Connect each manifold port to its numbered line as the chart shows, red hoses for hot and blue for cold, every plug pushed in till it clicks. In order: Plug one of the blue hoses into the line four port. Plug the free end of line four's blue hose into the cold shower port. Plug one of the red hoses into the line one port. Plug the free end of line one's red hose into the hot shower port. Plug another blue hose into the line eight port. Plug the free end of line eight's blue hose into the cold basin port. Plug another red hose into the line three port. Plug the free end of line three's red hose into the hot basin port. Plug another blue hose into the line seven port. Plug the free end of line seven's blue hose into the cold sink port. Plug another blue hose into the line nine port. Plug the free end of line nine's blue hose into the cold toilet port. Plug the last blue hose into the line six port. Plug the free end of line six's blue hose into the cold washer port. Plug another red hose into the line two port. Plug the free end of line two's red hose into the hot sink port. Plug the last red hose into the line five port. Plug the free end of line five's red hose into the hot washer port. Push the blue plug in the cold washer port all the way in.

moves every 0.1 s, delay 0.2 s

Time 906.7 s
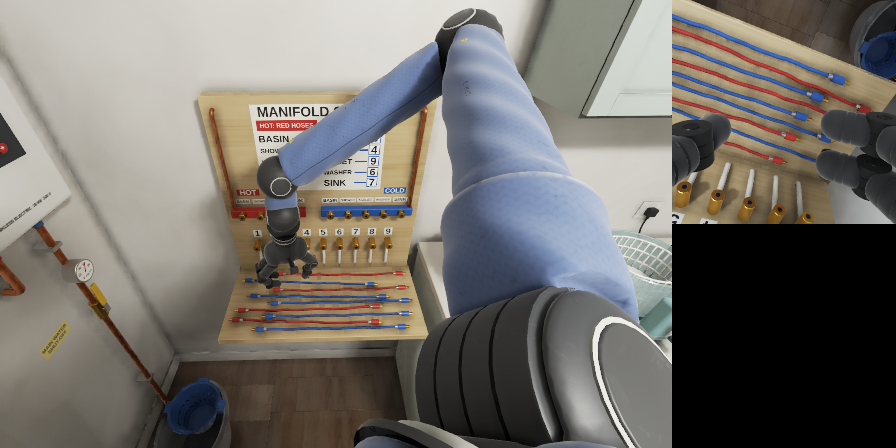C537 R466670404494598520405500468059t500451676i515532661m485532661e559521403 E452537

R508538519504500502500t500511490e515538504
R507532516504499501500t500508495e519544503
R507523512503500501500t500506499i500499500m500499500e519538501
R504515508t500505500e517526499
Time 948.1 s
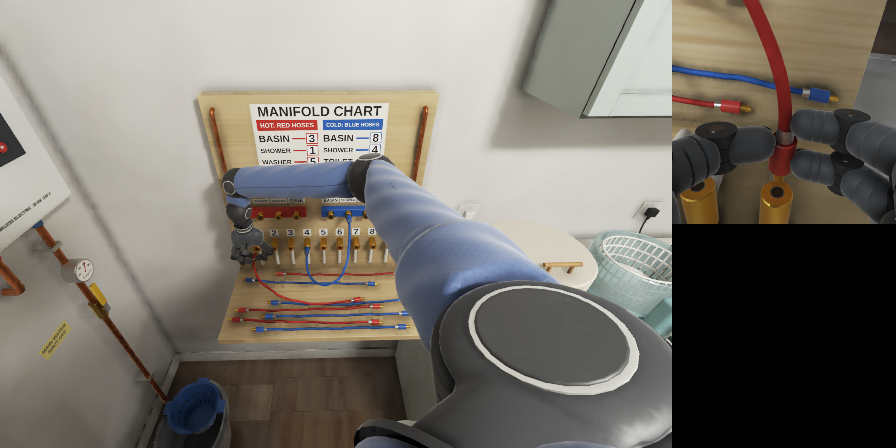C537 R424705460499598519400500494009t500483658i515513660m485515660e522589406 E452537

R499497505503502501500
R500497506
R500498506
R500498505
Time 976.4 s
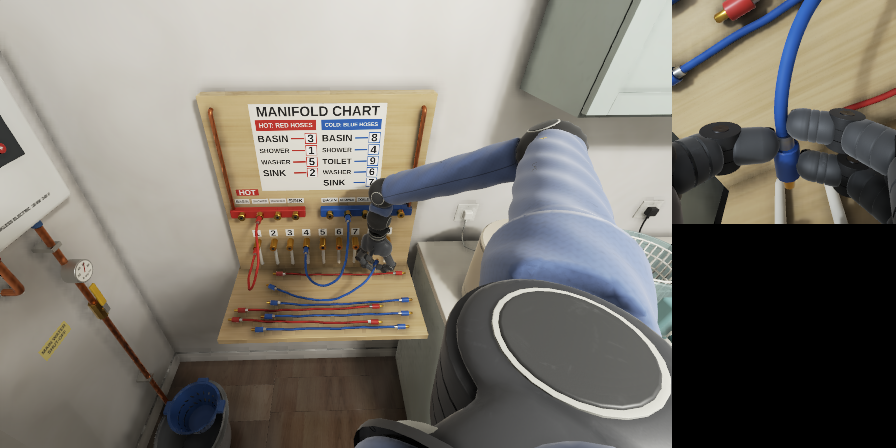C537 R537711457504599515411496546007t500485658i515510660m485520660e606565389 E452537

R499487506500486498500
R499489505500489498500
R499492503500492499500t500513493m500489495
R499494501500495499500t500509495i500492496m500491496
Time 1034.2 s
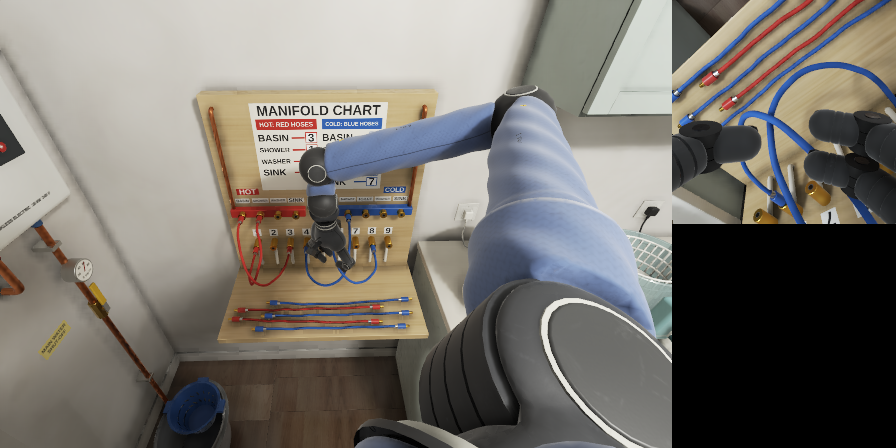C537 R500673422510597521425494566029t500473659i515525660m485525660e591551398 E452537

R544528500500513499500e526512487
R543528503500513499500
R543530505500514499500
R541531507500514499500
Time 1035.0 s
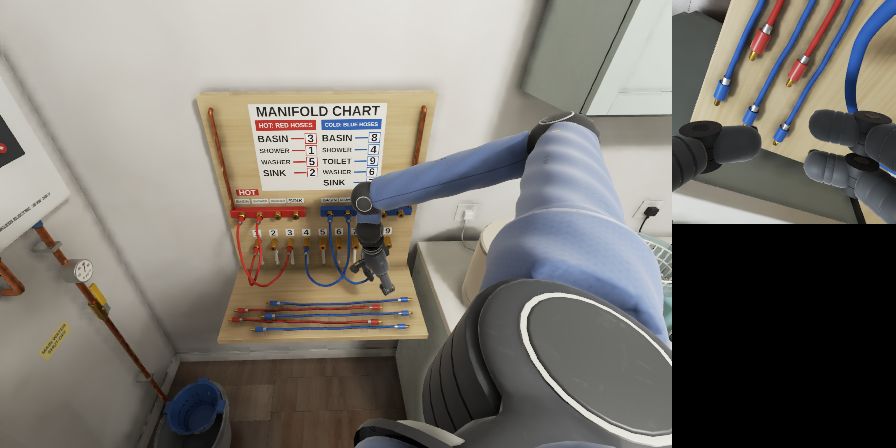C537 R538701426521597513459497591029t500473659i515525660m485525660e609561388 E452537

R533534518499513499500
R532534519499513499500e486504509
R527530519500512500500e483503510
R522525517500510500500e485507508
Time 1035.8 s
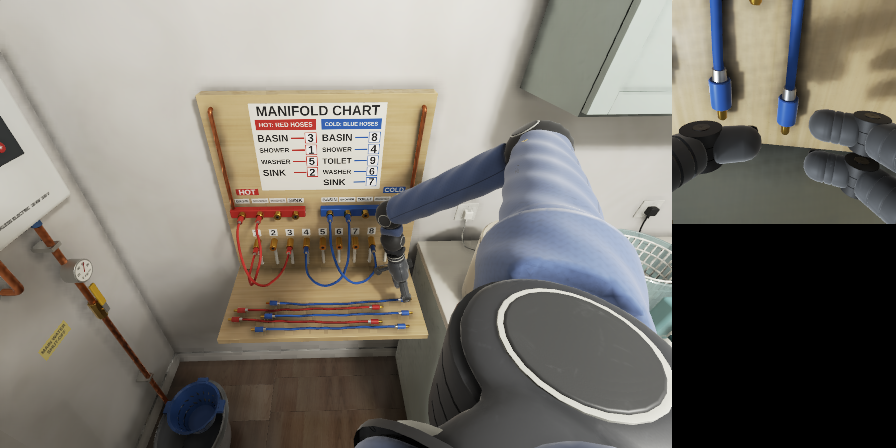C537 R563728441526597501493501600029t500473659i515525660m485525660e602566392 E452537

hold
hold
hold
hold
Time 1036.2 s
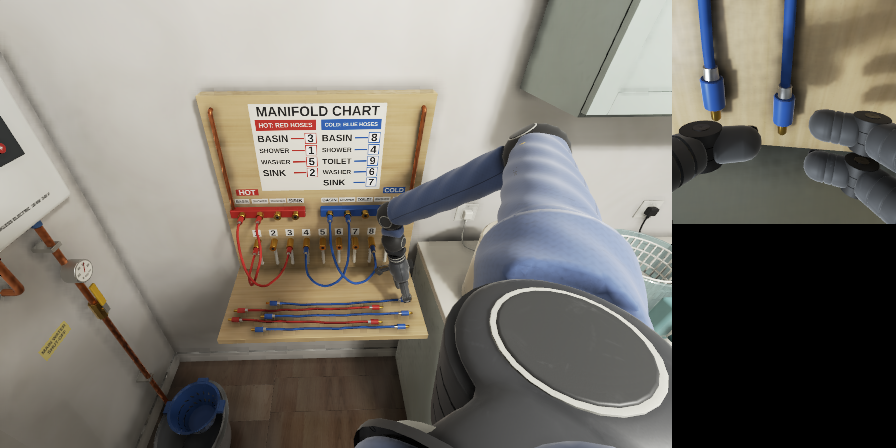C537 R564729442526597501495501600029t500473659i515525660m485525660e601567392 E452537

hold
hold
R500498499
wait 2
R498509498t500503500i500496500m500497500
R497519498501501500500t500503499i500497499m500497499e488515505
R498519499t500503500i500497500m500497500e491518503
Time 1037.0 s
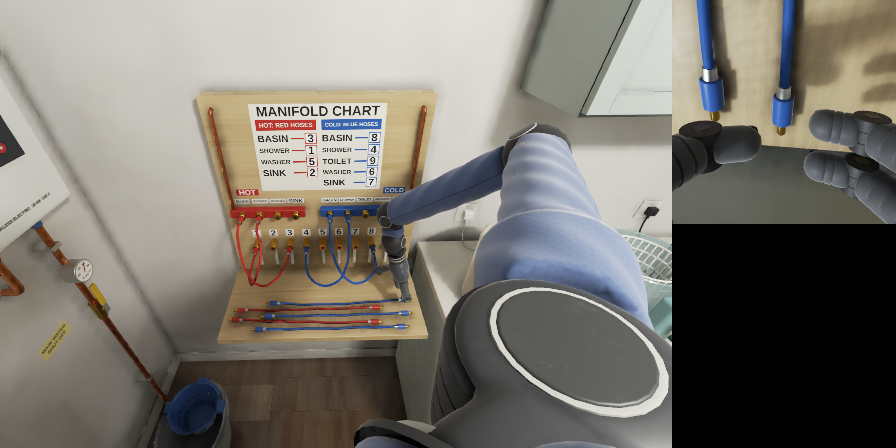C537 R564730442526597501495500600029t500474659i515525660m485525660e601567392 E452537

R500515498t500503498i500497499m500497499e493514502
R500512498t500501500i500499500m500499500e493512502
R500512498t500502499i500497499m500497499e491510503
R500509498t500499501i500501501m500501501
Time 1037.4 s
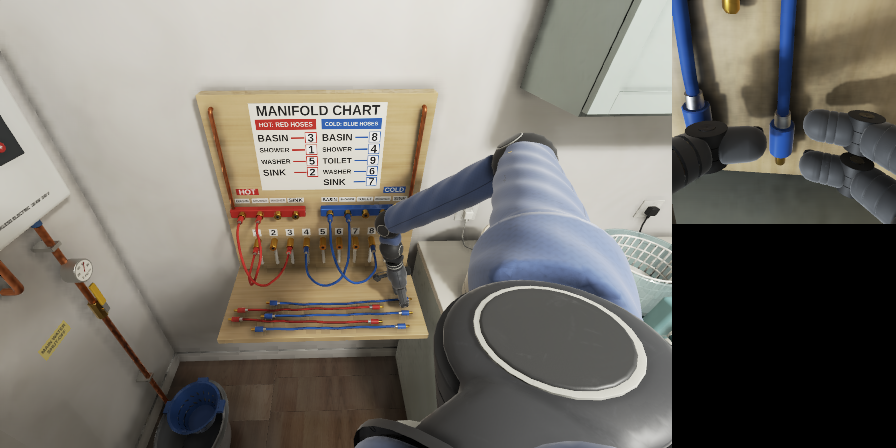C537 R563738441526597501495500600021t500478658i515521659m485521660e598572393 E452537

R500504499i500501501
R500501499m500501501
hold
Rt500504501i500498502m500496500
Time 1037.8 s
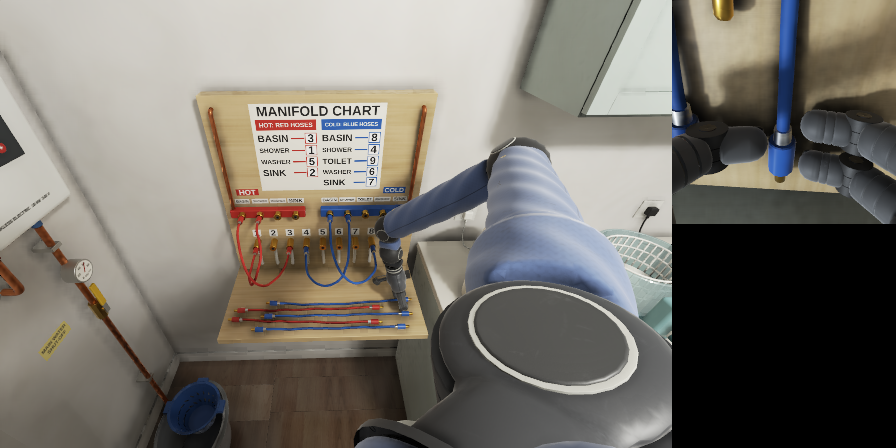C537 R563742442526597501495500600021t500477658i515520658m485521660e596575394 E452537

Rt500505500i500497502m500495500
Rt500505500m500495500
Rt500504500i500497502m500495500
Rt500498500i500497502m500500499
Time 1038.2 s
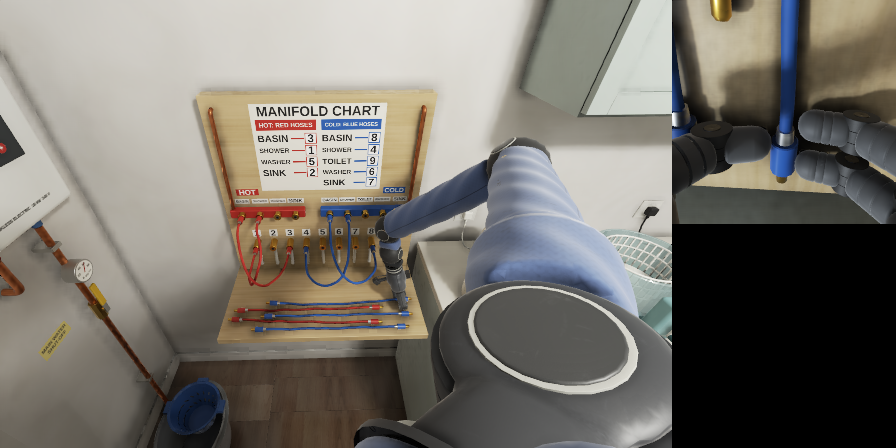C537 R563742442525597502496500600015t500481659i515518658m485518660e596575394 E452537

Ri500497502
Ri500496501
hold
Ri500497502
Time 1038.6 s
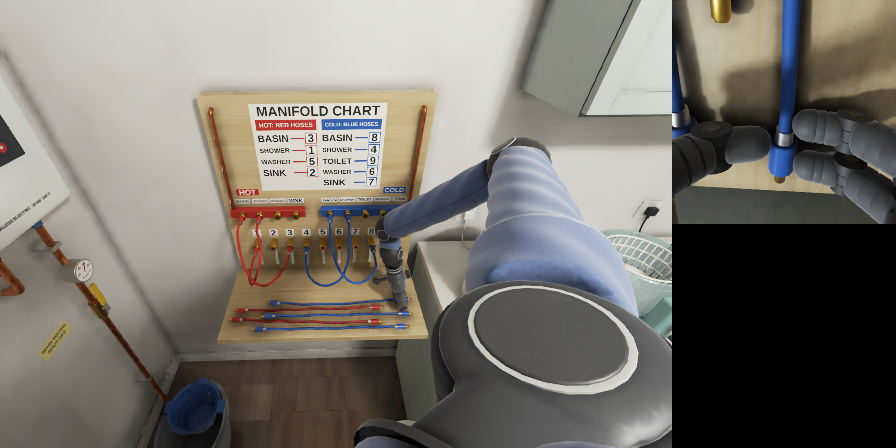C537 R563742442525597502496499600014t500479659i515514659m485518660e596575394 E452537

Ri500497502
Rt500504499i500500501m500499500
Rt500510496i500497499m500494498
Rt500514492i500493496m500490495
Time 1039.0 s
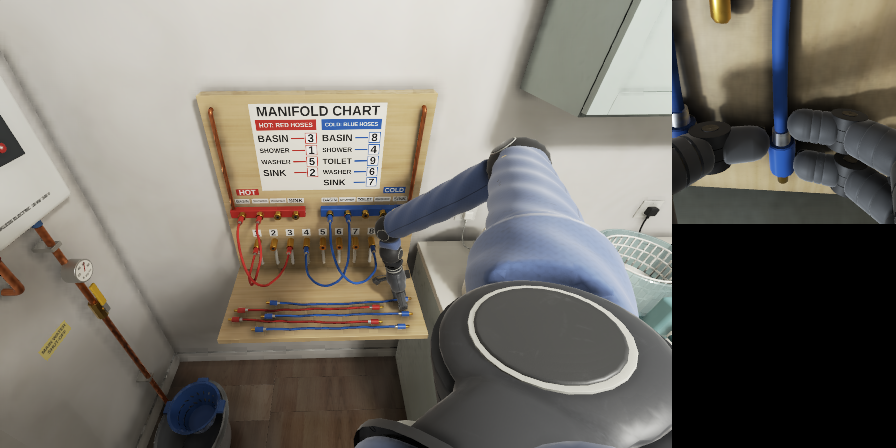C537 R563742442525597502496500600013t500479659i515511659m485518660e596575394 E452537

Rt500514492i500490496m500488495
Rt500513493m500488494
Ri500490496
Rt500513493
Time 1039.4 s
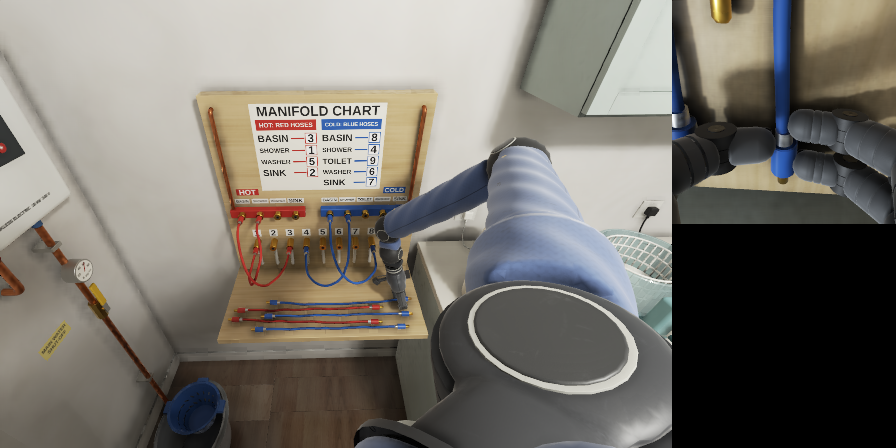C537 R563742442525597502496500600009t500483657i515512658m485517660e596575394 E452537

R501498498
R501495498
R501488498
R501481498t500510495i500492497m500490496
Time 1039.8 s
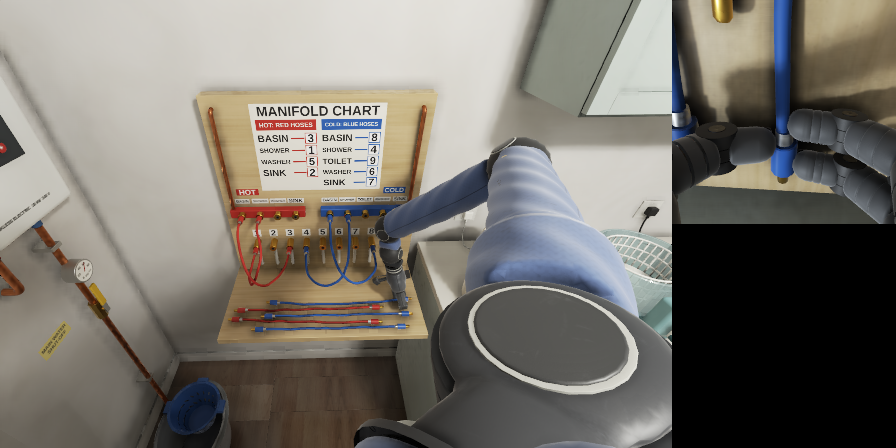C537 R563742442526597501495500600009t500483658i515512659m485517660e596575394 E452537

R500479495500496500500
R498483491501491501500
R498484487502487501500
R497483485502483501500
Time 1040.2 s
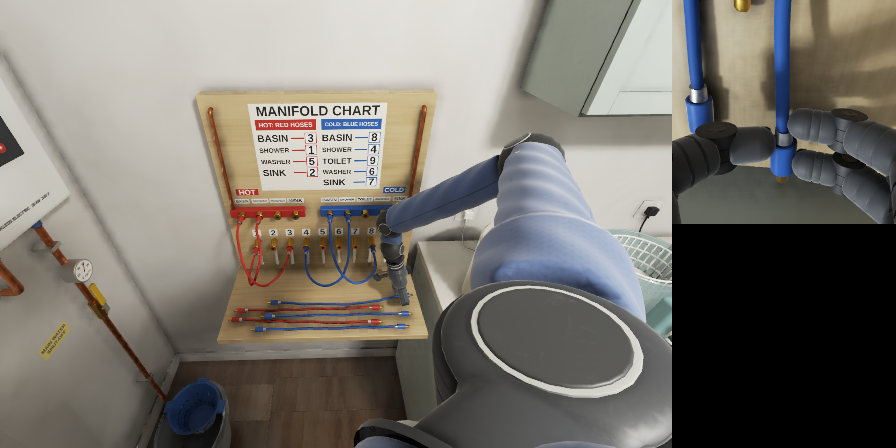C537 R563735440525597503491499600009t500483658i515512660m485517660e600572392 E452537

R496482484502482502500t500511494i500491496m500490495
R496482484502482502500t500513493i500490495m500489494
R495482485501482502500t500514492i500489494m500487494
R493483485501482502500t500515491m500487493
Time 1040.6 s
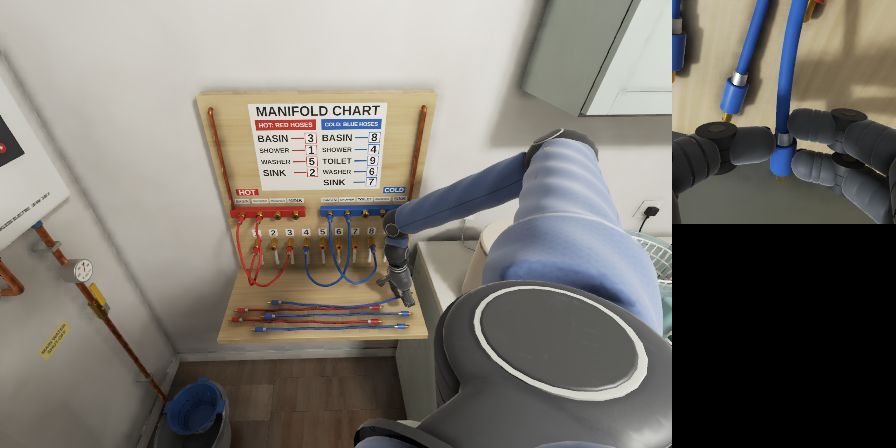C537 R561728435521597512466496594009t500483659i515511660m485516660e611568386 E452537

R492483486501482502500i500488493
R492482486501482502500
R490482486501482502500
R489482485501481502500
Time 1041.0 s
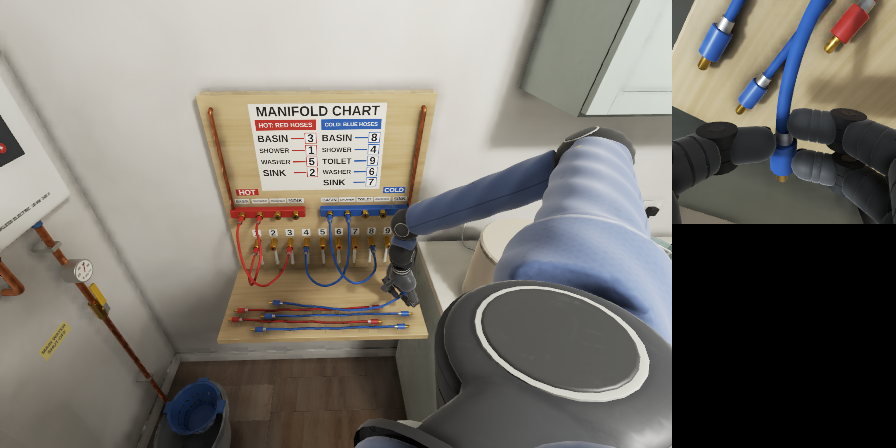C537 R558721429514597519441493581008t500483659i515511660m485516661e620565379 E452537

R488482485501481502500
R487482486501482503500e517497483
R485481486500482503500e515499484
R484481485500482503500
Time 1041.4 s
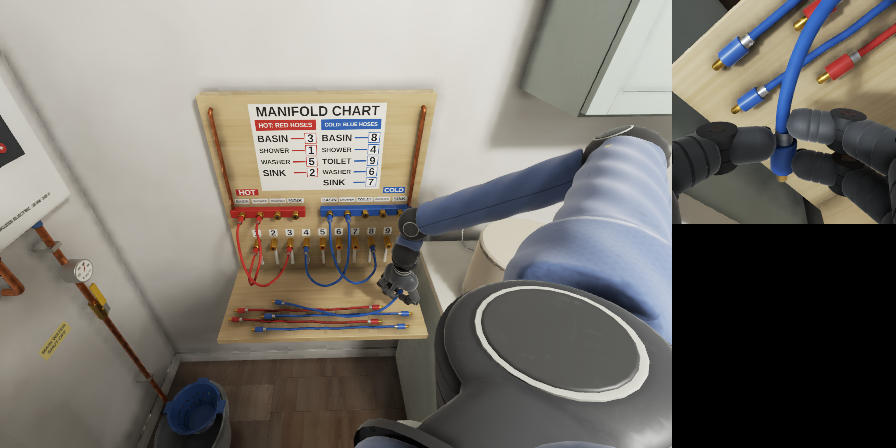C537 R552713423505597523421490560008t500483659i515511660m485516661e628562373 E452537

R482482485500482503500
R481482486500482502500
R479481485500481502500
R477480485499482503500
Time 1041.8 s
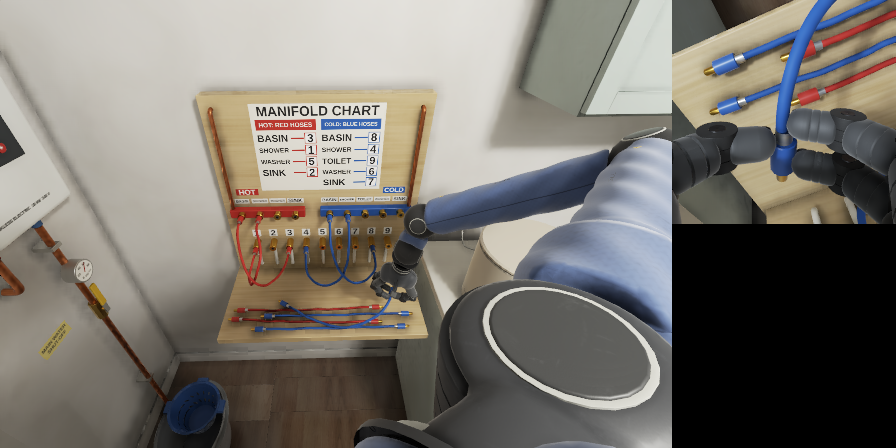C537 R544705418495597524408486536008t500483659i515511660m485516661e634561366 E452537

R477483495499484503500
R479488511499486502500
R485494529499490501500
R493501544t500512494i500491496m500489495
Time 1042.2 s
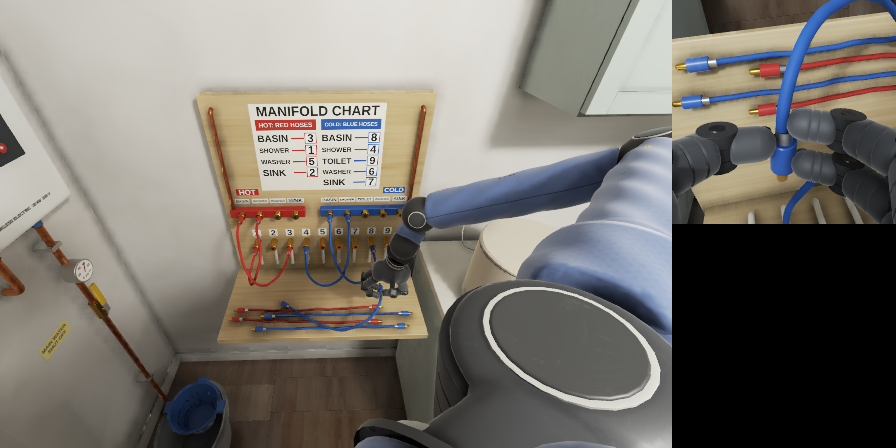C537 R534698415486597520402483510008t500483659i515511660m485516661e636560365 E452537

R497504551t500511494i500492496m500490495
R499504552t500512494m500489495
R495504551t500513492i500490494m500488494
R489504549t500515491i500488493m500487493
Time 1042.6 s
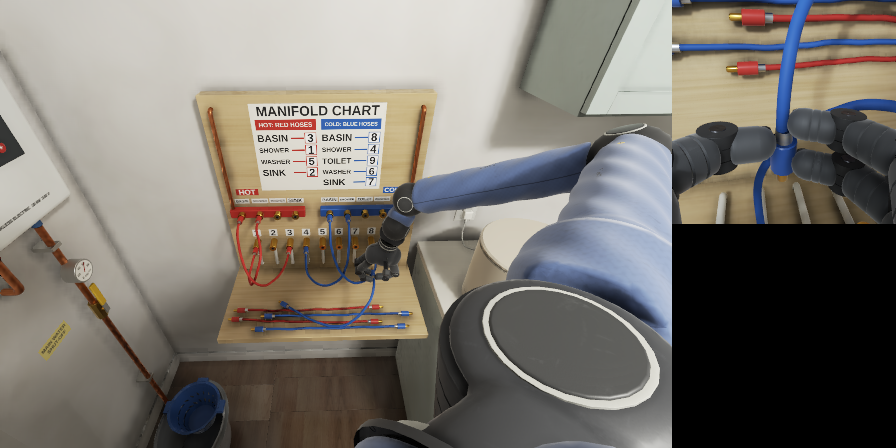C537 R531700435484597518402483504008t500483659i515511660m485516661e629561372 E452537

R483504541m500486493
R477503531e469504524
R478501521e473501519
R484499514
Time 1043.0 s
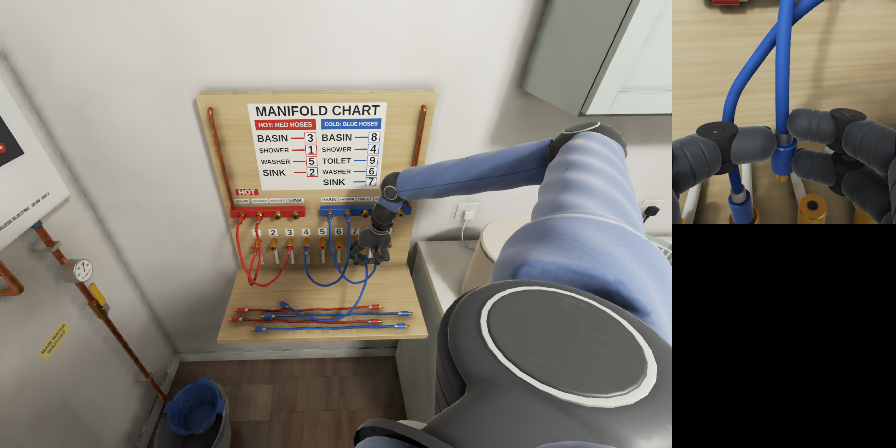C537 R526703455484597518402483505008t500483659i515511660m485517661e617563381 E452537

R492500507
Rt500512493i500491495m500489494
Rt500511494m500489495
hold
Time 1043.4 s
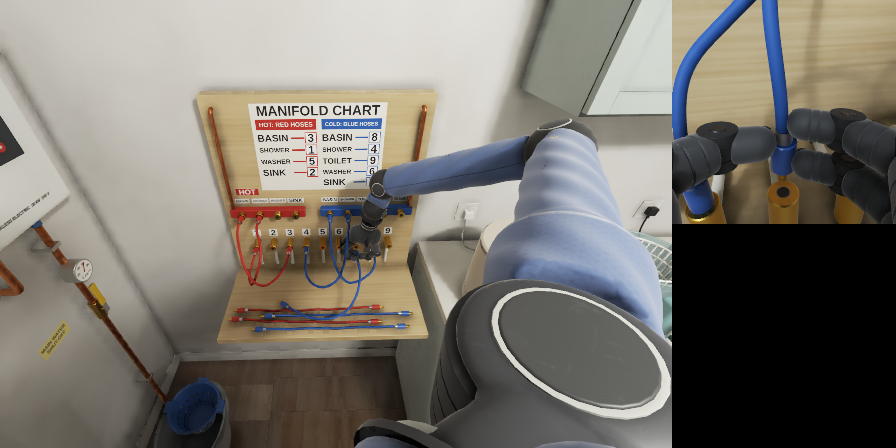C537 R520703462484597518402483505008t500483659i515511660m485516661e609564387 E452537

hold
R500498501503501500500
R500499505508504500500
R499499506508504500500
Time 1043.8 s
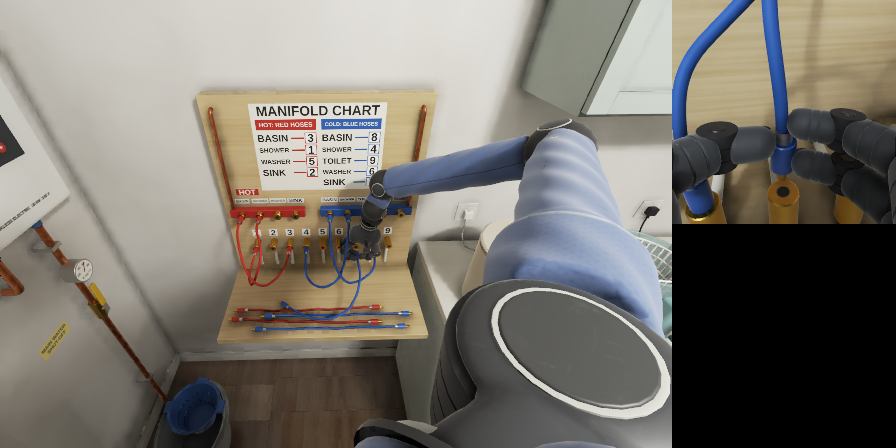C537 R520703462484597519402483505008t500483659i515511660m485516661e609564387 E452537

R499498506t500512493m500489494
R499498506
R500498505
R500498502t500514492i500490494m500488493
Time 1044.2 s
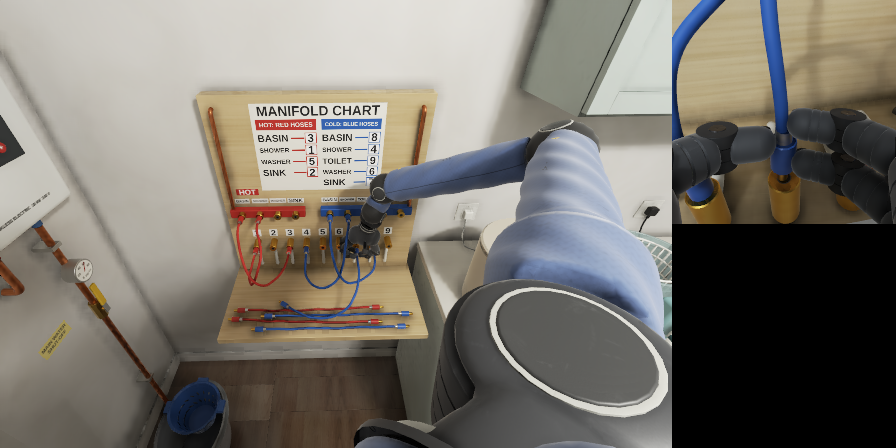C537 R520703465485595528402482507008t500483659i515511660m485516661e610564387 E452537

Rt500515491i500489493m500486492
Ri500488493
hold
hold
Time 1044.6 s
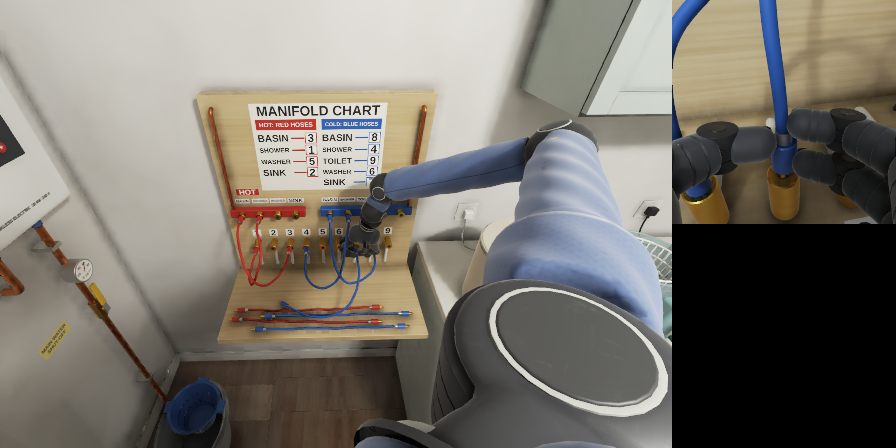C537 R520704467485595528402482507008t500483659i515511660m485517661e609564387 E452537

hold
R500498502
R500498504
R500498505
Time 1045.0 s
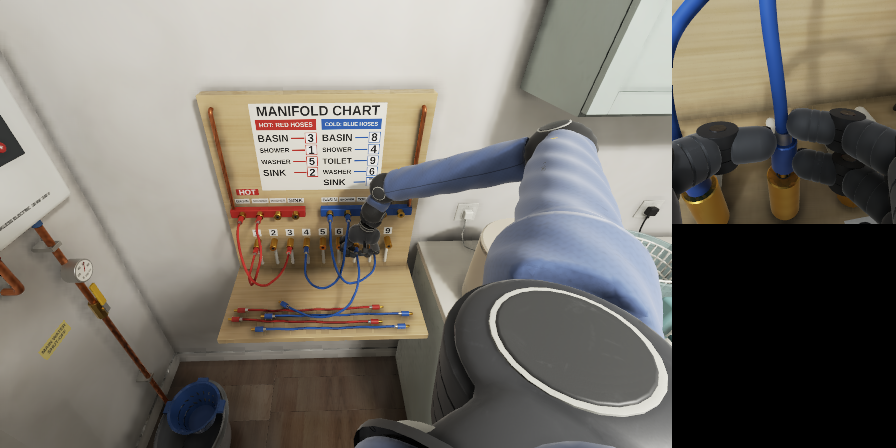C537 R520704467485595528402482507008t500483659i515511660m485517661e609564387 E452537

R500498506
R501498507
R500498508
R500498509
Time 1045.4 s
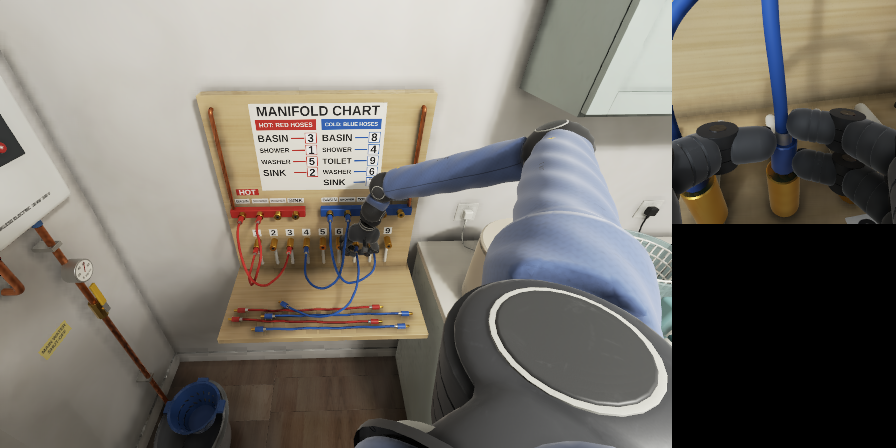C537 R520704469485595528402482506008t500483659i515511660m485517661e608564388 E452537

R500498509
R500498510
R500498499500500500500
hold
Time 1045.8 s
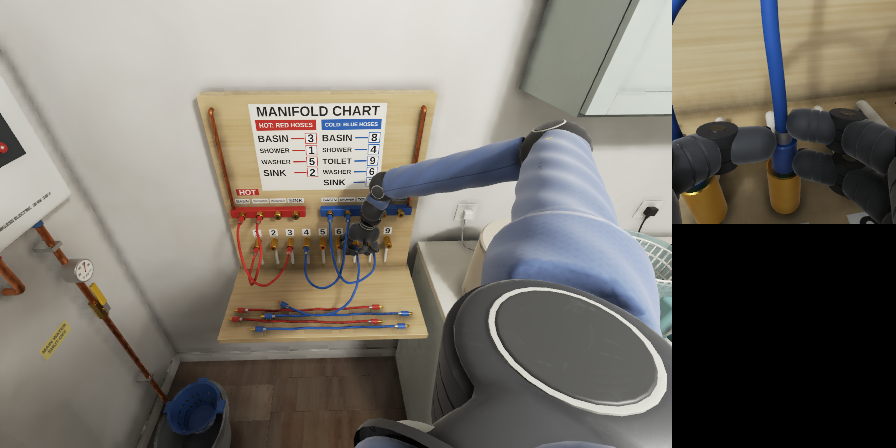C537 R520704470485595528402482506008t500483659i515511660m485517661e608565389 E452537

hold
hold
hold
hold
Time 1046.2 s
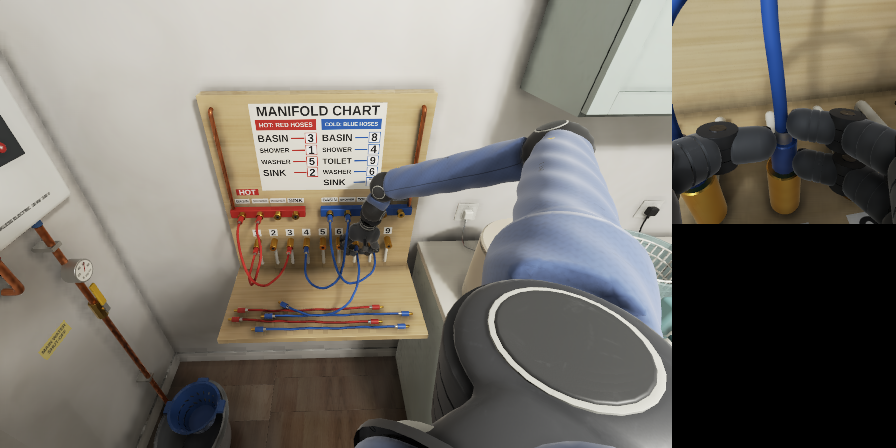C537 R520704469484595528402482506008t500483659i515511660m485517661e608565388 E452537

R499498499500501499500
R499498498t500511492i500493495m500489494
R499498498499501500500t500501498i500504499m500498497
R500498498t500492499i500511500m500506499
R500498497t500490500i500512500m500508499
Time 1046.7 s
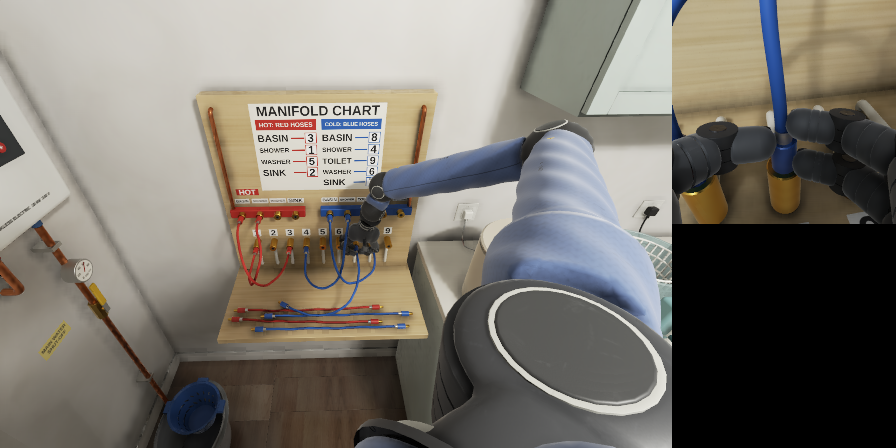C537 R520704469485595529402482507008t500483659i515510660m485517661e608565388 E452537

R500497495t500490501i500512501m500508500
R501494491i500506500m500504500
R504492486t500497501i500503500
R512493478498499500500
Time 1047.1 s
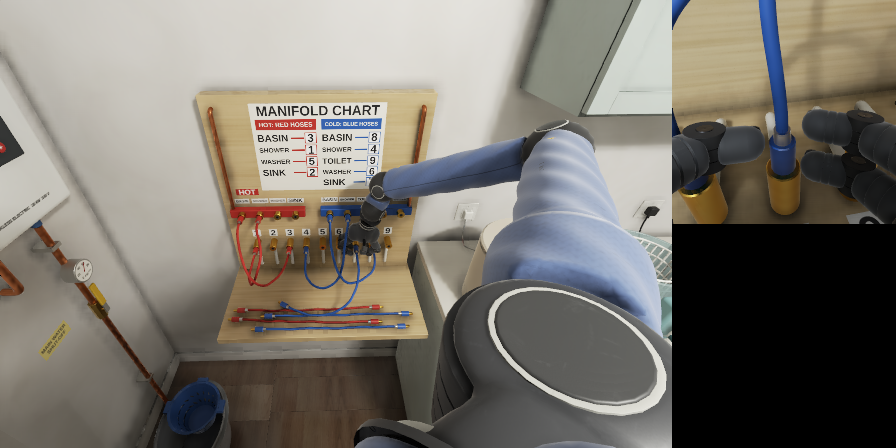C537 R519703468485595528402482507026t500475658i515522660m485524660e608564388 E452537

R520496469495498500500t500508499i500496500m500496500
R525496461494498500500t500513499i500488500m500488500
R524495454495498499500t500505498i500498499m500498499
R516494449497499499500t500500501i500498500m500498500
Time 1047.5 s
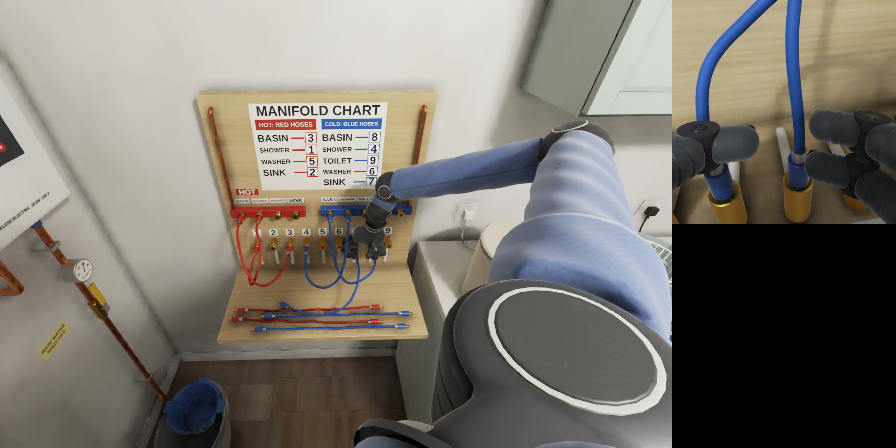C537 R525701459485596524402483507029t500473659i515525660m485524660e616563383 E452537

R506493446498500500500t500500501i500495500m500496500
R502492445i500496501m500496501
R501493445499499500500t500504499i500495500m500495500
R498494446499498500500t500502498i500499499m500499499e515500484
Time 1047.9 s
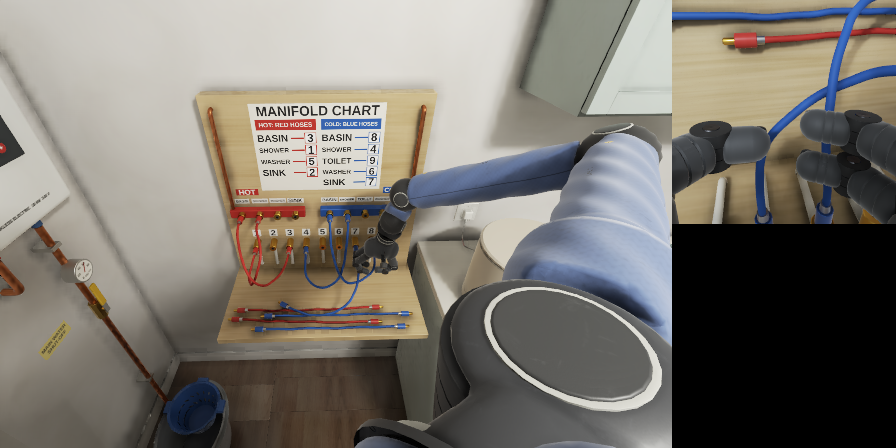C537 R531699438485597520402483506017t500479659i515518660m485519660e627561374 E452537

R492497450499497500500t500507496i500494497m500495497e509501491
R477507467499491499500t500500499i500499500m500499500e488505510
R460517486500484498500t500501500i500498500m500498500
R452523496500481498500t500497501i500503501m500502501
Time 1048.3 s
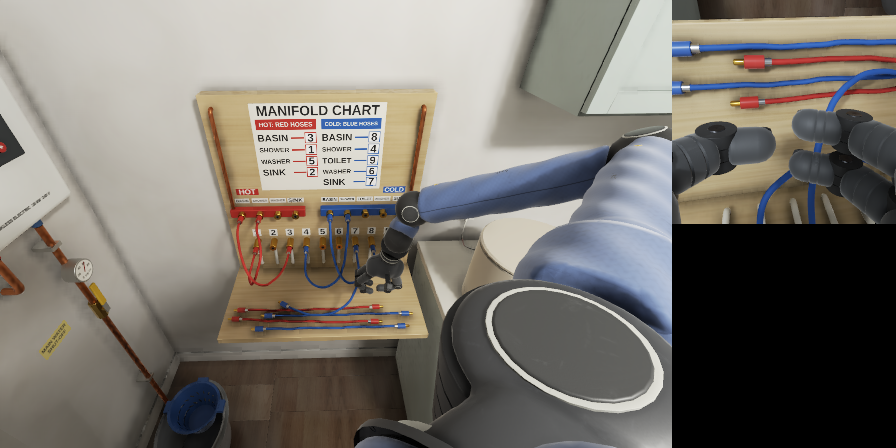C537 R530697415484597519401483504007t500484657i515514659m485514659e634560367 E452537

R452522499500481498500t500493502i500508501m500508501
R453521499501481499500t500490502i500512501m500512501
R453520497501481499500t500491501
R454521497501482499500t500495500i500506500
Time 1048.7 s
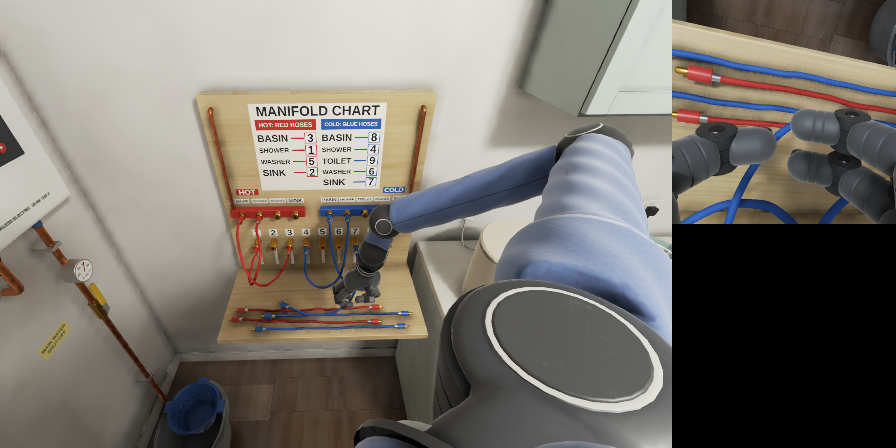C537 R511707411483597515404487477010t500482658i515515659m485515659e617564382 E452537

R453521498502482499500
R454521499502481499500e449512523
R453521499502481499500
R452521499502482500500
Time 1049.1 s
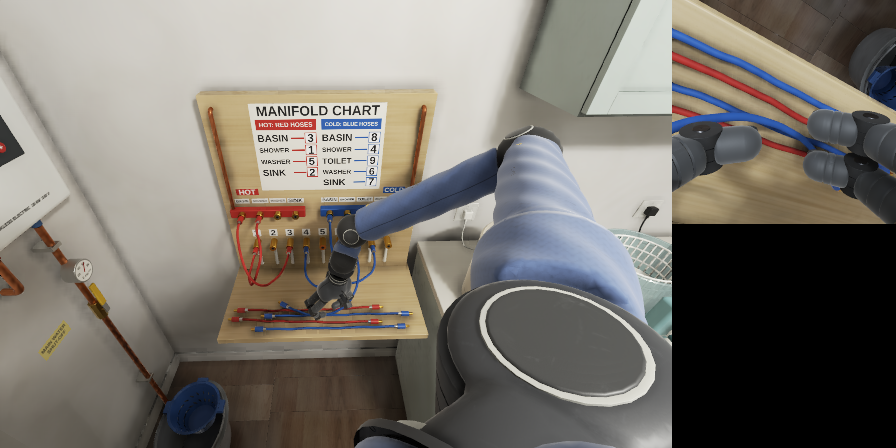C537 R490717411481598511414489451028t500474658i515524660m485525660e596570395 E452537

R454522498502482499500
R454520499502481499500
R456519502502482500500e450512510
R467514519502488500500
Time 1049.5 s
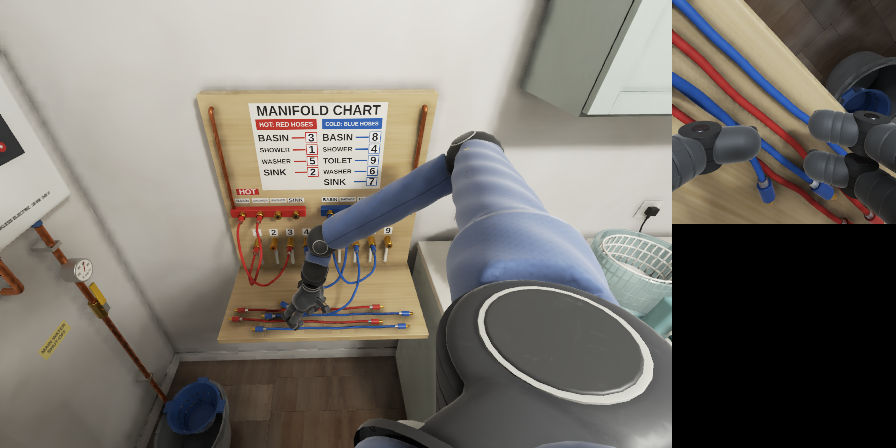C537 R469728411480598508431492428029t500473658i515525660m485525660e573576403 E452537

R480507537501493500500
R492502542
R498498539
R500497530501500501500e492500501
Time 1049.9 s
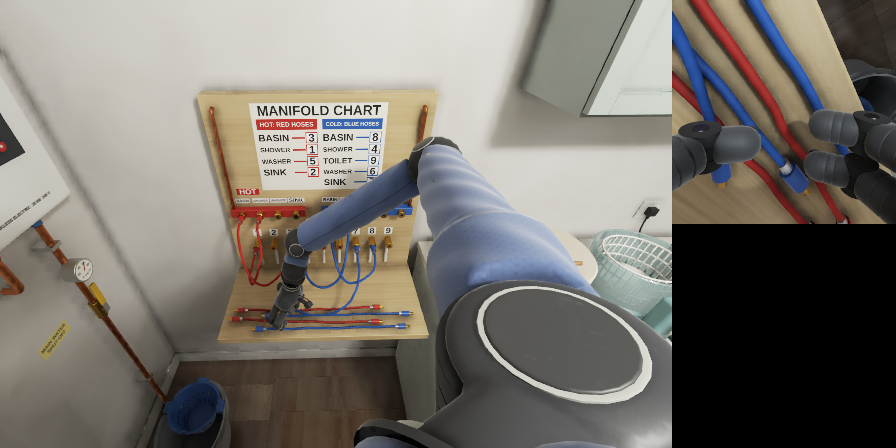C537 R455735420480598505447494415029t500473658i515525660m485525660e556579407 E452537

R500497521
R499498509
R499498502
hold
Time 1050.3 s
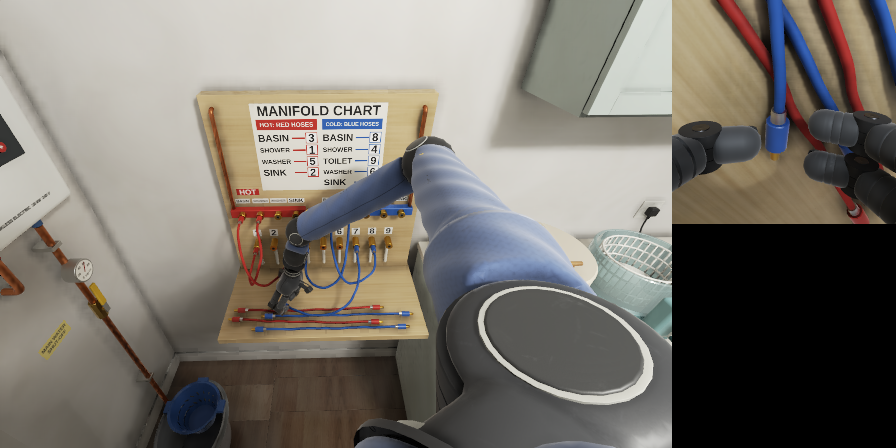C537 R454735434479598505448493415029t500473658i515525660m485525660e553579407 E452537

hold
hold
hold
R501498498
hold
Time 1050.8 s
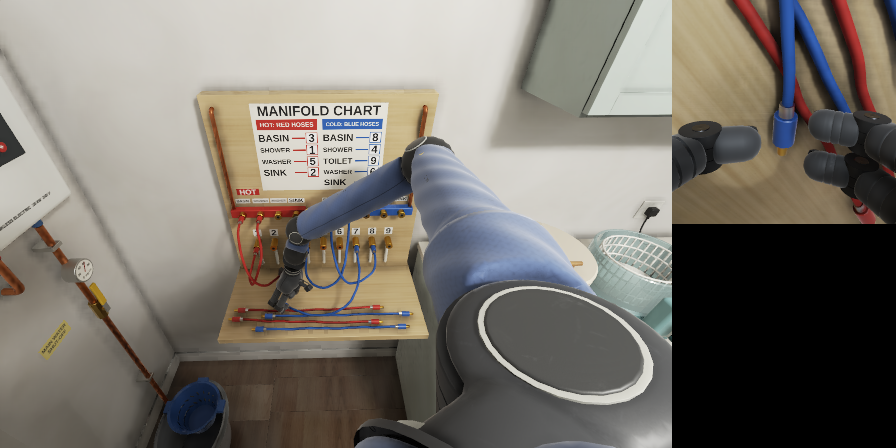C537 R454735435479598505448493415029t500473658i515525660m485525660e553579407 E452537

hold
hold
R500499499500502500500t500502500i500499500m500499500
R500501499500504500500t500506498i500496498m500496498
R500506498500503500500t500503500i500499500m500499500
